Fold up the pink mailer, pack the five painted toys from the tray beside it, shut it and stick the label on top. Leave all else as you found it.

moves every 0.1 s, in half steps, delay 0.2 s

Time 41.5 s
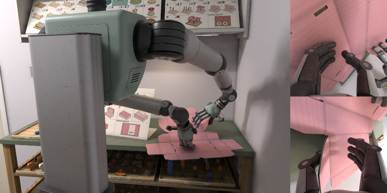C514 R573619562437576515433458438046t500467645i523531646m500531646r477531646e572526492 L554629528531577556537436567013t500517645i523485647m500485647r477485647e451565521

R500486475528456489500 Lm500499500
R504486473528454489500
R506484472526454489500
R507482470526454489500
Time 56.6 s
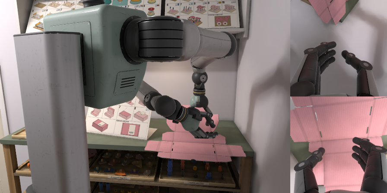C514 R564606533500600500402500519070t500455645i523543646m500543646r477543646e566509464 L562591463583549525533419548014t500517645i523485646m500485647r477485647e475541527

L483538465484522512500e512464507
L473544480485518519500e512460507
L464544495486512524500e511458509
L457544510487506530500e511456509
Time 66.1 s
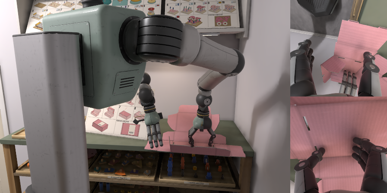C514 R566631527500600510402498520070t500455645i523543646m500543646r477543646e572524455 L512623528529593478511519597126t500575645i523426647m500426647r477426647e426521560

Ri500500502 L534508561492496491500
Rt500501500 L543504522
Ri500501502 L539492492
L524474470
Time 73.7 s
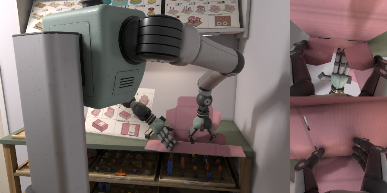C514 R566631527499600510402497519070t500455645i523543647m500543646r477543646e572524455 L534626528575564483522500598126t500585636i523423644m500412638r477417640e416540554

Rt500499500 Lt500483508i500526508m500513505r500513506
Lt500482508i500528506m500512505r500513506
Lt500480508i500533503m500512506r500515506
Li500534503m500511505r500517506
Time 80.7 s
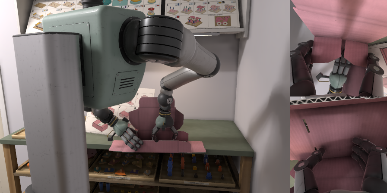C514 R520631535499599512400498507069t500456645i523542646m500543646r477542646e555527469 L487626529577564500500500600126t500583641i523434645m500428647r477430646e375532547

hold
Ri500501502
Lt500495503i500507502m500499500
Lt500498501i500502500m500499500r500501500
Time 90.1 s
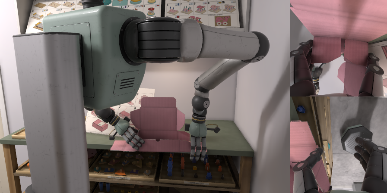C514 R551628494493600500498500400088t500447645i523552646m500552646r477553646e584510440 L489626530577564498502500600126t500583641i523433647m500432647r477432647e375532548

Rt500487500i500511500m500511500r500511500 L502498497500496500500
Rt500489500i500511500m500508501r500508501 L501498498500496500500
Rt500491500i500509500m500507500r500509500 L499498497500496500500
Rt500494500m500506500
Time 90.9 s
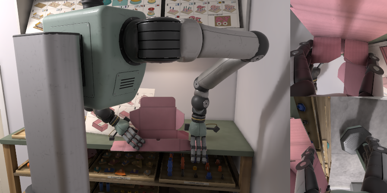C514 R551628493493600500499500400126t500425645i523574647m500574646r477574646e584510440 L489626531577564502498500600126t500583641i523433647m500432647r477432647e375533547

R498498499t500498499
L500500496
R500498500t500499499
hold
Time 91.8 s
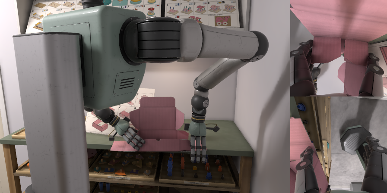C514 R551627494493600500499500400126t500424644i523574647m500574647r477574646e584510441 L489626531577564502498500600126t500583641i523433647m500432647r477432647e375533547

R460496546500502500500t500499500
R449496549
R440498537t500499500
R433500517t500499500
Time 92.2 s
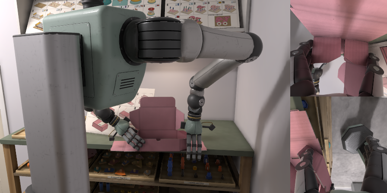C514 R543627503493600500497500400126t500424645i523574647m500574647r477574646e578512449 L489626530577564502498500600126t500583641i523433647m500432647r477432647e375533547

R433498496
R438498476
R477500480t500501500
R528500507
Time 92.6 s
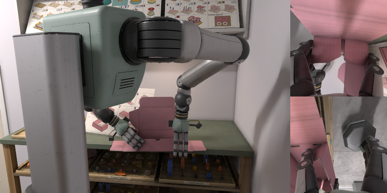C514 R531627504493600500497500400126t500423645i523574647m500574647r477574646e574514455 L489626530577564502498500600126t500583641i523433647m500432647r477432647e375533547

R570500522
R585498517500500504500e515488481
R586494519501500510500e515486481
R583490536502500517500
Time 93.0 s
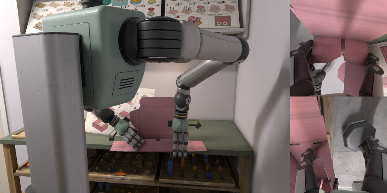C514 R539627506492600500497500400126t500424645i523574647m500574647r477574646e576513452 L489626530577564501498500600126t500583641i523433647m500432647r477432647e375533547

R572494555502500520500
R556500571501500519500
R542504584500500516500
R521508591500502512500
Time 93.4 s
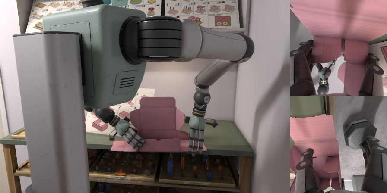C514 R555626516480598500497500400126t500424645i523574647m500574647r477574646e574514455 L489626530577564502498500600126t500583641i523433647m500432647r477432647e375532547

R490504570501502505500
R450498531
R443498483e518488485
R461498443503500499500e553482457
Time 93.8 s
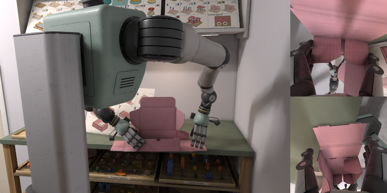C514 R556628533472596500497499400126t500424645i523574647m500574647r477574646e561519467 L489626531577564501498500600126t500583641i523433647m500432647r477432647e375532547

R473498427 L501498494
R459500430
R441500450
R428498477t500501501
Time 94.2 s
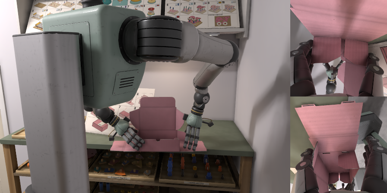C514 R547628522473596501497500400126t500424644i523574647m500574647r477574646e573516456 L489626530577564501499500600126t500583641i523433647m500432647r477432647e375532547

R427498499t500502501
R432498518
R471500514t500502501
R529498486t500501501
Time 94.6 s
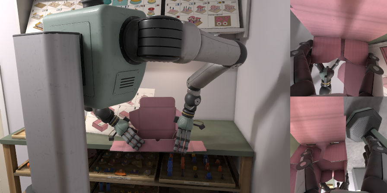C514 R532628518472596501497500400126t500424645i523574647m500574647r477574646e571518458 L489626530577564501498500600126t500583641i523433647m500432647r477432647e375532547

R569496473
R583492483
R584486498t500499499
R588476507
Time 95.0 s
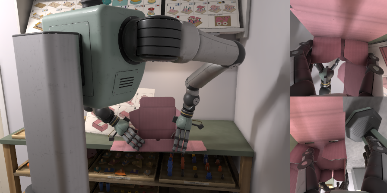C514 R539627517472596501497500400126t500425646i523574647m500574647r477574646e574516454 L489626530577564502498500600126t500583641i523433647m500432647r477432647e375533547

R568476507
R531486502
hold
hold
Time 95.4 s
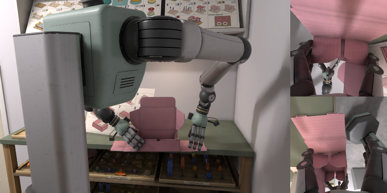C514 R555623518472596501497500400126t500424645i523574647m500574647r477574646e576513453 L489626530577564501498500600126t500583641i523433647m500432647r477432647e375532547

hold
hold
hold
R500500496
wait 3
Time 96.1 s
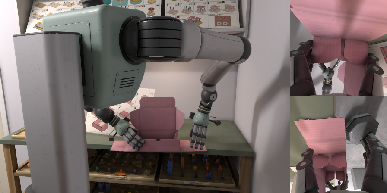C514 R555623518472596501497500400126t500424645i523574647m500574647r477574646e576513453 L489626530577564501498500600126t500583641i523433647m500432647r477432647e375532547

R509492496492518509500t500504500i500496500m500496500r500496500
R519484495485538519500t500507500i500493500m500493500r500493500
R524482495481544521500t500510500i500490500m500490500r500490500
R524482495481544521500t500511500i500490500m500490500r500490500
R521482496481542521500t500509500i500490500m500490500r500490500
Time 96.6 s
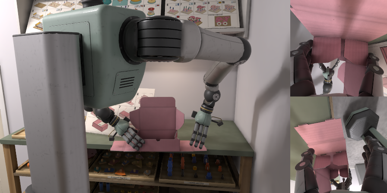C514 R559621518462593499476489404118t500431645i523567647m500567647r477567647e575515453 L489626530577564501498500600126t500583641i523433647m500432647r477432647e375532547

R520486493481542521500t500508500i500490500m500490500r500489500
R520488493481542521500t500506500i500489500m500489500r500489500
R519492490482542520500t500506500i500489500m500489500r500489500
R519498488480546514500t500507500i500489500m500489500r500489500
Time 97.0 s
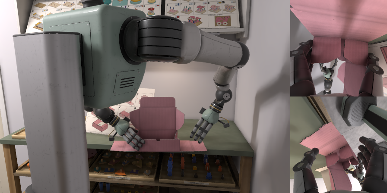C514 R563618517449586500452472417098t500440645i523556647m500556647r477555647e574519454 L489626530577564501498500600126t500583641i523433647m500432647r477432647e375532547

R519502488478546510500t500508500i500489500m500489500r500488500
R518506485478544510500t500509500i500490500m500489500r500490500
R515508486479544509500t500509500i500496500m500495500r500495500
R513510485477546508500t500510500i500496500m500496500r500497500
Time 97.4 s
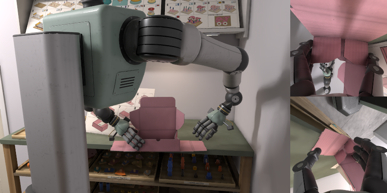C514 R567618516441581506432454443078t500447646i523543647m500543647r477542647e574524452 L489626530577564502498500600126t500583641i523433647m500432647r477432647e375532547

R512510486479544509500t500510500
R511516485480542507500t500501500m500497500r500498500
R508526486482538508500t500511498i500492499m500492499r500492499e505520484
R502548489491522504500t500501500i500499500m500500499r500499500e489526503
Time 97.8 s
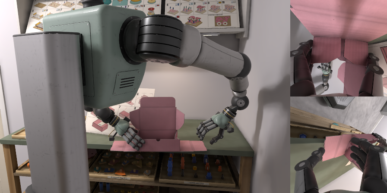C514 R571621514440579513421443477063t500457646i523538647m500538647r477538647e576529447 L489626530577564501498500600126t500583641i523433647m500432647r477432647e375532547

R492566493497508501500t500502500i500499500m500501500r500500499e467538525
R476546498t500501500i500503500r500503500e479530513
R463512500t500501500m500502500e506516482
R460496498m500501500e517510471
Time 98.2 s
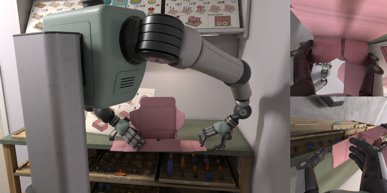C514 R570632512439578516421440493058t500460645i523535647m500536646r477535646e573535448 L489626530577564501498500600126t500583641i523433647m500432647r477432647e375532547

R458490497e518504469
R461458500499500497500
R465426505500500496500
R460414514500500493500
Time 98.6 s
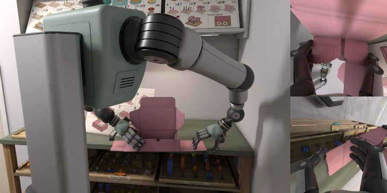C514 R561629513441579516420441493058t500461645i523537647m500537647r477536646e578535440 L489626530577564501498500600126t500583641i523433647m500432647r477432647e375532547

R449422521501502491500
R437430526500502488500
R429440526500502488500
R421450528499502486500t500502499
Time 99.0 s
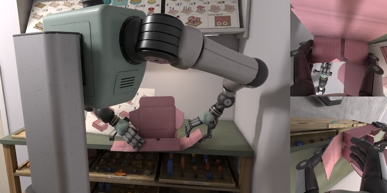C514 R552614517446582517416446494059t500460645i523537647m500537647r477536646e583530434 L489626530577564502498500600126t500583641i523433647m500432647r477432647e375532547

R413462526500502484500
R413480519500502484500
R427494511499502486500
R490492506497502489500
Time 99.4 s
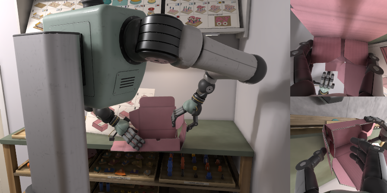C514 R532604523458589518410458496060t500459645i523537647m500537647r477536646e581529440 L489626530577564502498500600126t500583641i523433647m500432647r477432647e375532547

R552484502497500494500t500505500e505468507
R589484498t500506500e515450497
R603484497t500505500e516454493
R602490499t500504500e508472498
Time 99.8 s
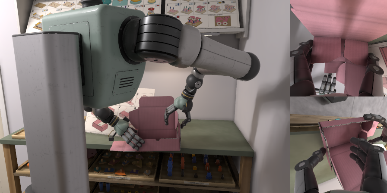C514 R537602525463592516407463498059t500460645i523537647m500537647r477536646e581522442 L489626530577564502498500600126t500583641i523433647m500432647r477432647e375533547

R600496502501500503500t500501500e500482504
R598506506503498506500t500498500
R599516509504498509500
R588536504501498510500
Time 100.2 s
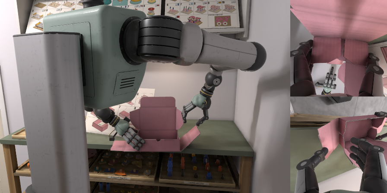C514 R559601525461591516408461497056t500464645i523537647m500537647r477536646e582518442 L489626530577564502498500600126t500583641i523433647m500432647r477432647e375532547

R576548500501500510500e453510570
R545532498501500505500e464504551
R517508498e483500522
R502498497e493498508
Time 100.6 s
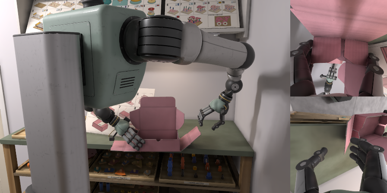C514 R577609527454587517411454496057t500462645i523537647m500537647r477536646e575519453 L489626530577564501498500600126t500583641i523433647m500432647r477432647e375532547

Re494500506
hold
R496504495
R487528495499500502500
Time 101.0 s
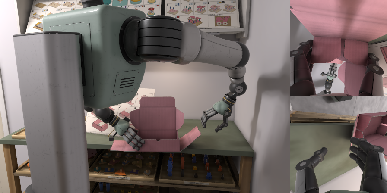C514 R578609527454587517411454495057t500462645i523537647m500537647r477536646e574518453 L489626530577564501498500600126t500583641i523433647m500432647r477432647e375532547

R473554494500500504500
R453550498502498517500
R440530500503496532500
R435516504505494540500e442544545
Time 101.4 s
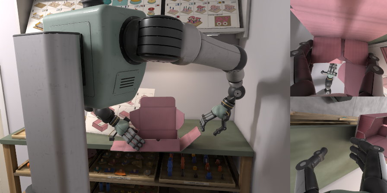C514 R574617526451586517413451495057t500462645i523537647m500537647r477536646e571524456 L489626530577564501498500600126t500583641i523433647m500432647r477432647e375532547

R438508503503492543500e446550529
R434504494500492539500e463544516
R420502486502492533500e479534504
R422500487502498520500r500501500e501512494
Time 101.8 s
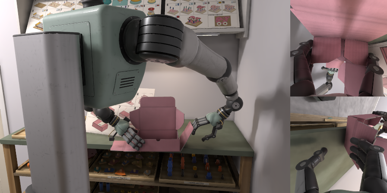C514 R560621528427567514431428490058t500462645i523537646m500537647r477536646e560534463 L489626530577564501498500600126t500583641i523433647m500432647r477432647e375532547

R425496487
R433488489r500502501
R440484491
R454488496499498497500i500506501m500506501r500506501
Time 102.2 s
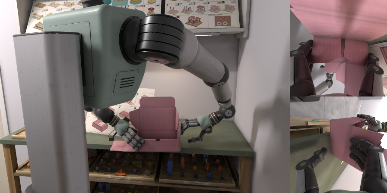C514 R545620526420558514441420489054t500462645i523533646m500533646r477534646e564534459 L488626530577564501499500600126t500583641i523433647m500431647r477432647e374532547

Ri500509502m500509502r500509503 Lt500482508i500505501r500507501
Ri500511502m500511502r500511503 Li500504501
R476504502i500512502m500513502r500513503 Lr500507502
Ri500513502m500514502r500514503
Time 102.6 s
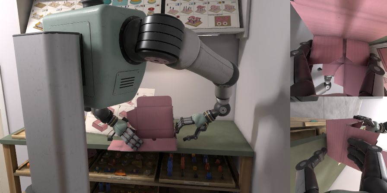C514 R541618525420558515440421489051t500462645i523530645m500530645r477530645e567534455 L487626531576564502497500600126t500585640i523433647m500431647r477431646e374532547

Ri500514502m500515502r500515503
Ri500515502m500515502r500515503
Ri500514502m500515502r500515503 Lt500481509
Ri500514502m500515502r500515503 Lt500480509i500506502
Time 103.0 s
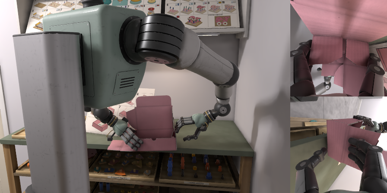C514 R541617525420558515441420489054t500461645i523533646m500533646r477533646e568534455 L486626531577564503497500600126t500585640i523433647m500431647r477430646e374532547

Ri500513501r500514502 Lm500506502r500509502
Rm500513501
hold
R480502507t500503500i500499500m500499500r500499501 Lt500479509i500507501
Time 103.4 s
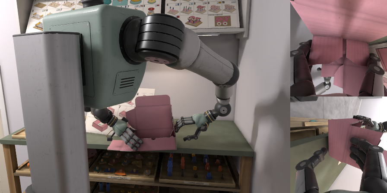C514 R541617525420558515441420489058t500462645i523538647m500537647r477537647e567534455 L486626531577564503496500600126t500585640i523433647m500430646r477430646e373532547

R494498510500498493500t500507500i500492500m500492500r500493500
R509490508498498487500t500510500i500489500m500489500r500489500
R524482502499500481500t500505500i500499500m500499500r500499500 Lt500480509
R535472492499504474500t500515497i500494499m500495499r500495499
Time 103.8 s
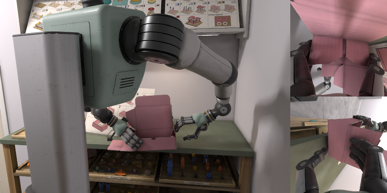C514 R543616526421560514439422489046t500466645i523530647m500530646r477529646e567533457 L488626531577564503496500600126t500584640i523433647m500431647r477430646e374532547

R542460480497506466500t500525492i500487497m500488497r500490498 Lt500483508
R543448478497508457500t500530488i500483495m500483495r500485496 Lt500484507
R539440481497508452500t500494502i500501501m500501501r500502501 Lt500485506m500506502r500509503
R527434485499508453500r500508503 Lt500486506i500507502m500505502r500508502
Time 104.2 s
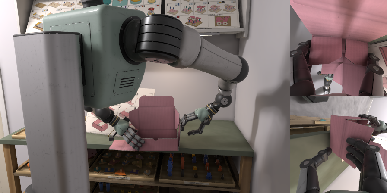C514 R550610525435575515424436492021t500483641i523522645m500522645r477521645e579527443 L489626530577564502498500600126t500583641i523432646m500430646r477429645e375532547

R514426492499508453500r500509503e524440479 Lt500487506r500509503
R496422495499504458500e512420503 Lt500486506i500508502m500507502
R477420503499498462500e498408524 Li500509503r500511503
R470436508502486469500t500498501e487414534 Lt500485507i500510503e503500502
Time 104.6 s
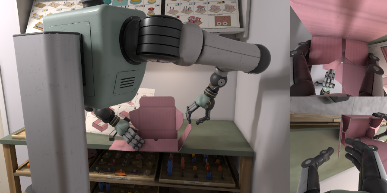C514 R556596523466592518406466498032t500475644i523525646m500525646r477526647e585513437 L489626530577564501498500600126t500583641i523432646m500429646r477429646e375532547

R475462511504468477500e478438538
R482480515506458482500 Lt500484507m500508503
R483490518506454482500
R484488521506454482500 Lm500507502
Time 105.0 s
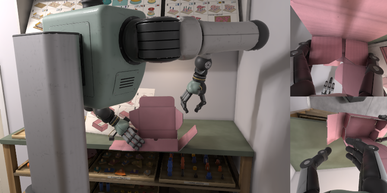C514 R551584525484597517403488481036t500472645i523526647m500526646r477526647e582499443 L489626530577564501498500600126t500583641i523432647m500430646r477429646e376532548

R482488520506454482500 Lm500508502
R479488520507452483500
R480488519507454483500
R487490515505464487500
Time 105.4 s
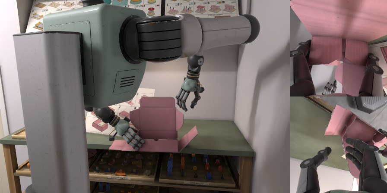C514 R548582530491598517414501448036t500472645i523526647m500526646r477526647e577495450 L489626530577564501498500600126t500583641i523432647m500430646r477430646e376532548

R494494506502482492500
hold
Lt500485506i500510502
hold
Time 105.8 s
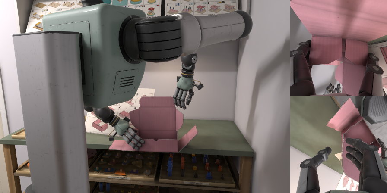C514 R545581533496598518428510431036t500472645i523526647m500526646r477526647e575492453 L489626530577564501498500600126t500583641i523432647m500430646r477430646e376532548

hold
R496526491493510505500t500502500i500498500m500499500r500498500
R494552487487518506500t500501500i500499500r500499500 Lt500487506i500509502m500506502r500510502
R494558490489514503500t500509498i500496499m500496499r500496499 Lt500488506i500507502m500505502r500508502
